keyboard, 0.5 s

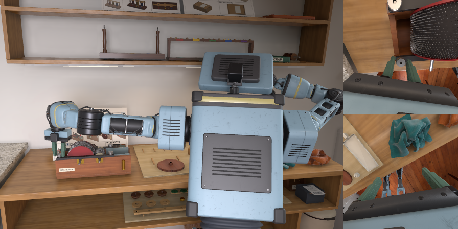R 495 375 1455, 0 100 0, 100 0 -10, 110. L -526 524 1300, -2 100 1, 99 2 -11, 30. Base. Camera 654, 1 24 97, 100 -2 0

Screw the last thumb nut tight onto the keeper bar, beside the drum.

L> x11
